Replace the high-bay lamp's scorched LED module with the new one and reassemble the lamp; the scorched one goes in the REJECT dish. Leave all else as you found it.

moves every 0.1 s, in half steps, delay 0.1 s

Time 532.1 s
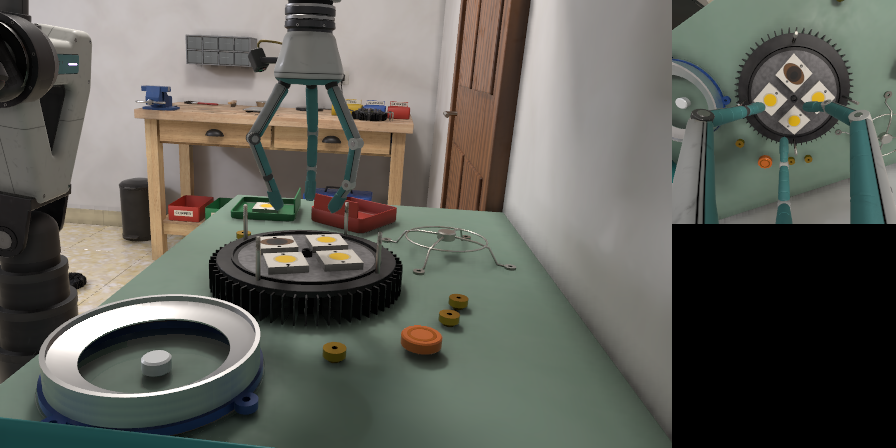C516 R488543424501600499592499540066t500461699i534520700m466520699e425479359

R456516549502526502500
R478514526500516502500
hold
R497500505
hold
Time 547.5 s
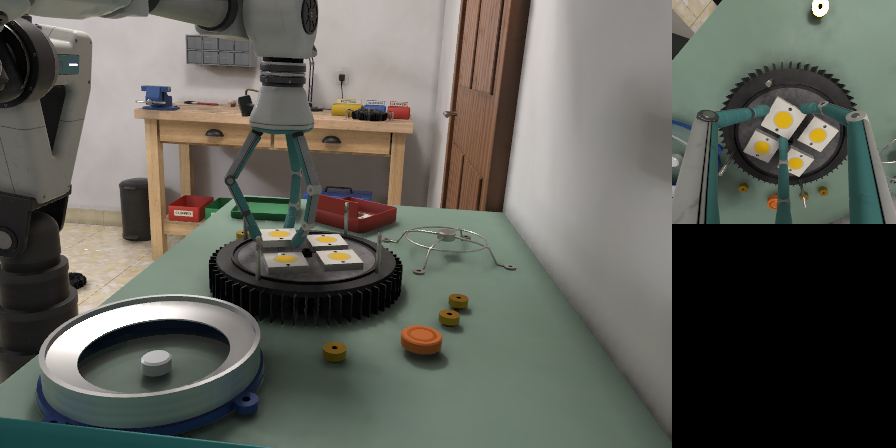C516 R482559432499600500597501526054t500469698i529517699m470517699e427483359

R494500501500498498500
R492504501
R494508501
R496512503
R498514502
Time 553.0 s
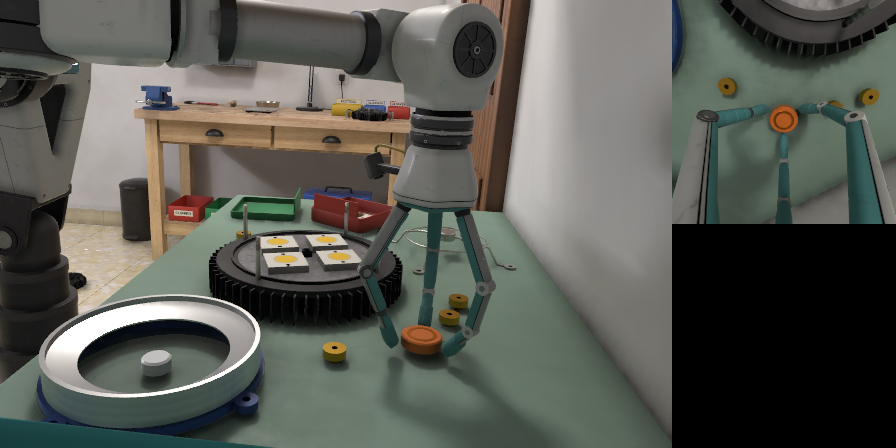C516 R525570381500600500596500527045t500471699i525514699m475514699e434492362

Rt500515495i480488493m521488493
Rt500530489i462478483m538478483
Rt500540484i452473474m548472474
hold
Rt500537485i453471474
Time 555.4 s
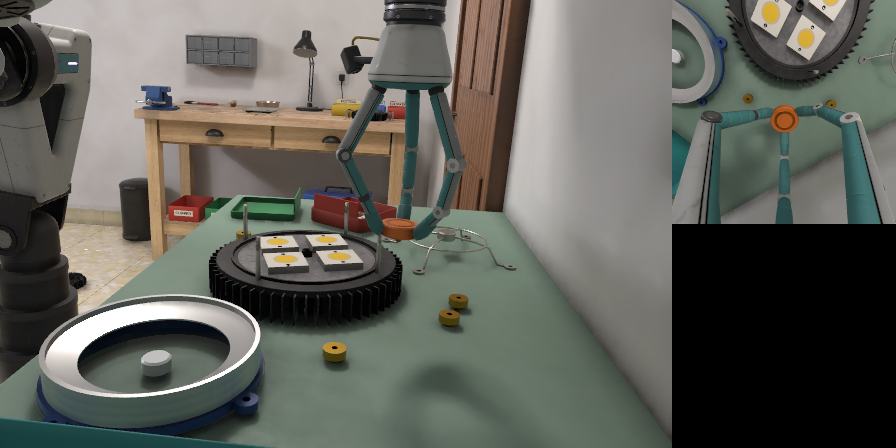C516 R513540397501600499596500527036t500476697i522513699m479513699e429479361

R405476625e485484495
R406486623e489484498
R414520611
R430556594
R452580562
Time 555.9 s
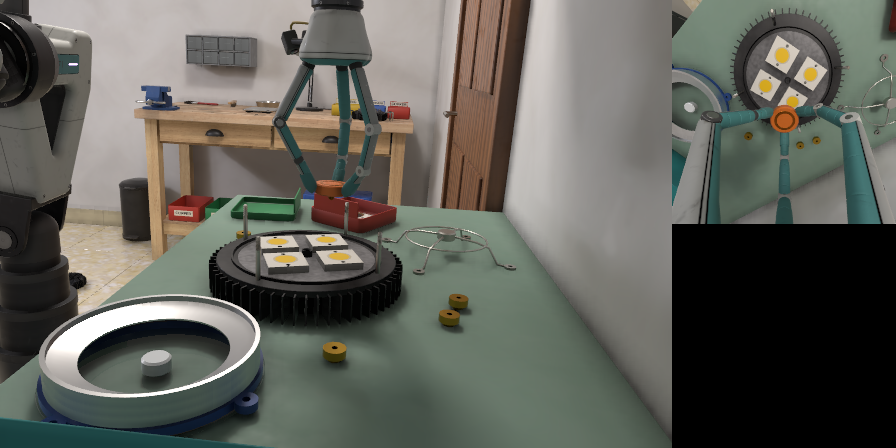C516 R496539420501600499596500527036t500476697i522513699m479513699e427477361

R475582533
R488566512i452470473m547471474
R495546505
R498524502
hold
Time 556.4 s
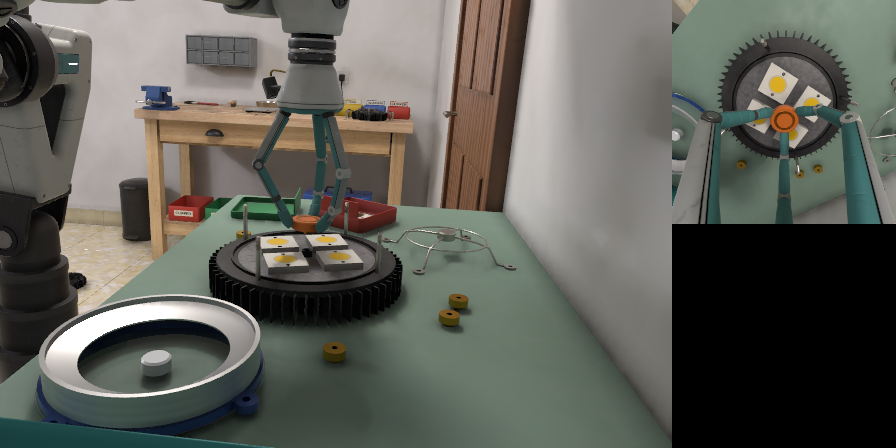C516 R492554425500600499596500527036t500476697i522513699m479513699e428482360

hold
hold
R498498502
R498502500
R498506500
R498510500
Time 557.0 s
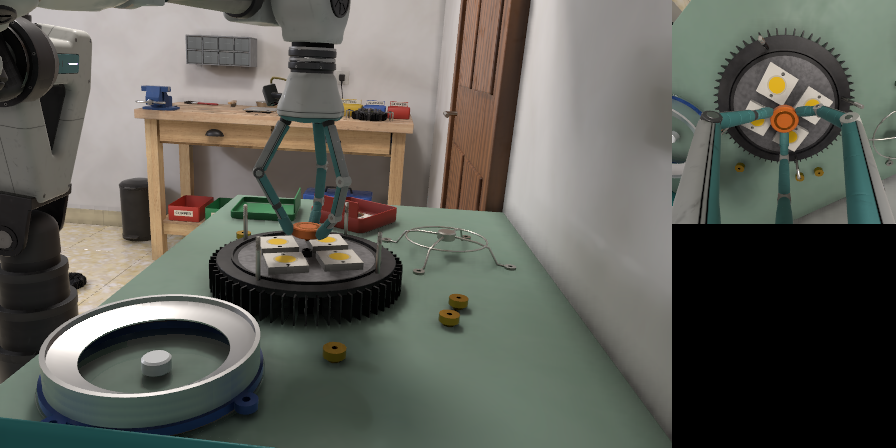C516 R492555425500600500596500527036t500476697i522513699m479513699e428483360

R498512500
R498512502
R498512502e499502496
R498512502
R498512502
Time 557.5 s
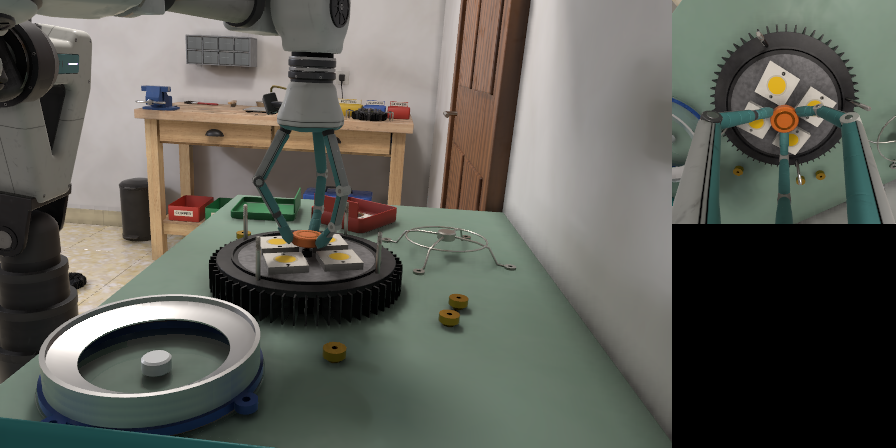C516 R492558425500600500596500527036t500476697i522513699m479513699e428483360

R498512502
R498512502
R498514502
R498518502
R498522500
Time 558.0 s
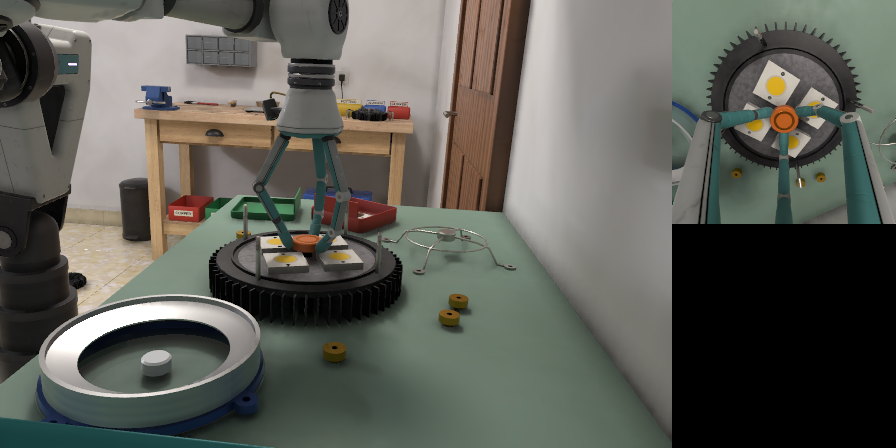C516 R492559425501600500596499527036t500475697i521512698m479512698e428484360

R498526500
R498530500500500502500t500538485i453473475m547474475
R496530501
hold
hold
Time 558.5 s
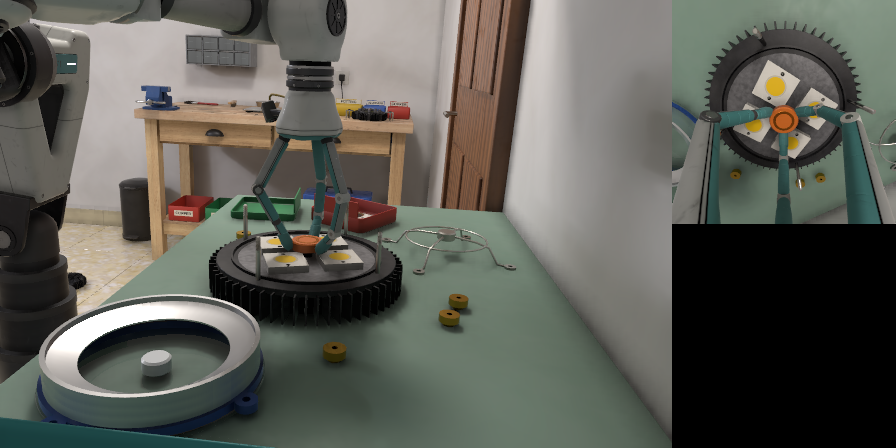C516 R492560425502600500596499527036t500475697i521512698m479511698e428485359

R498522500
R498516500
R498510500
R498504500
R496498501
R496494501
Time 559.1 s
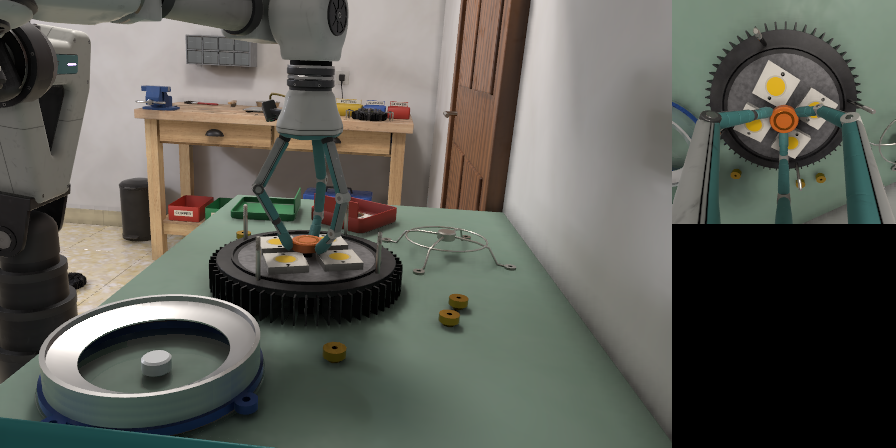C516 R492560425501600500596499527036t500475697i521513698m479512698e428485359

R496494501
hold
hold
R498494502t500519495i475485491m525485491
Rt500499500i499500500m500500501
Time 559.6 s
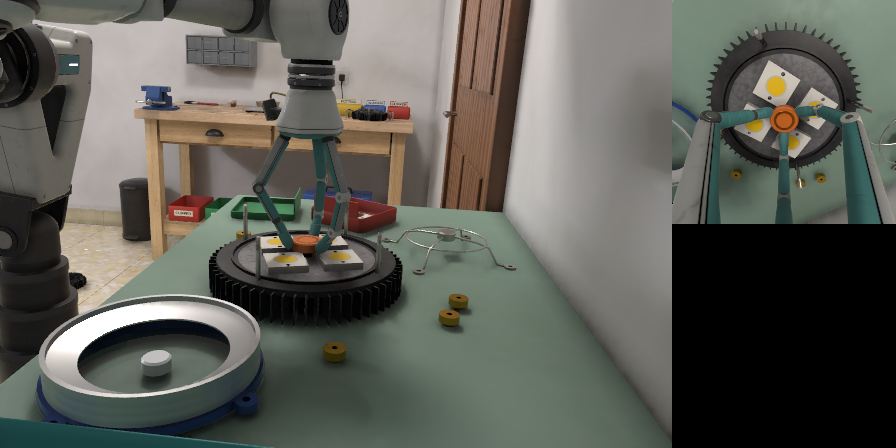C516 R492559425500600500596500527037t500475697i522513698m479512698e428485359

Ri501500500m499500500
Rt500499500i501501500m499501500
Rt500499499i501501499m499501499
Rt500498500i501501500m499501500
Rt500497500i502501500m498501500
Ri502501500m497501500
Rt500498501i503502500m495503500
Rt500498502i503502501
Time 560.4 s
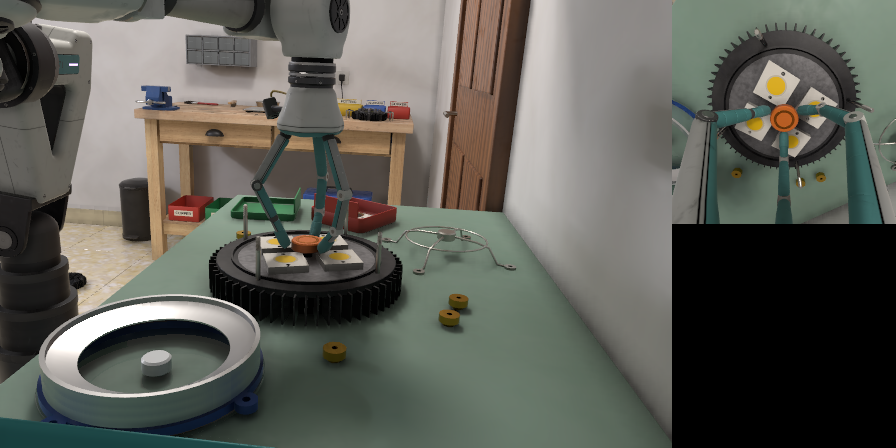C516 R492559425500600500596500527048t500469697i526516698m474514699e428484359

Rt500497502m497502501
R496500503i502501501
Ri501500500
hold
hold
R498480502
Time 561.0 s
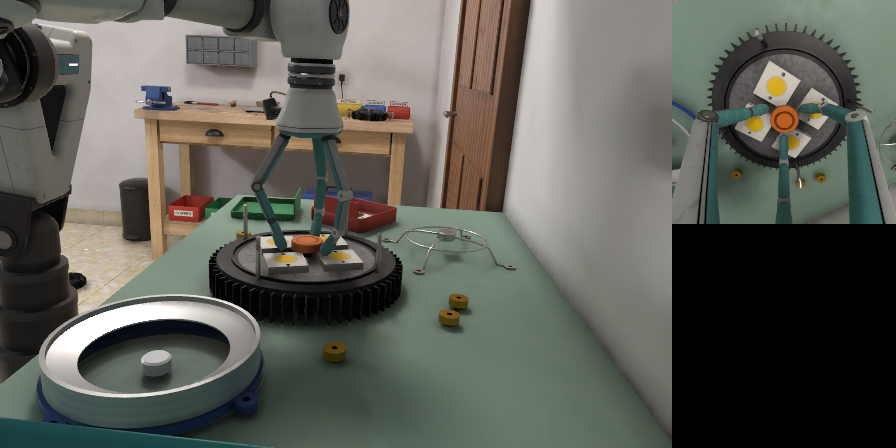C516 R492559425500600500596500527055t500466700i530517699m470517700e428484359

R498460500500502500500t500499500
R495428495500508500500e486470499
R487406484500516500500t500497500i502501500m498501500
R471404452500524500500t500492500i507504500m493504500
R453420419500528500500t500487500i511507500m488507500
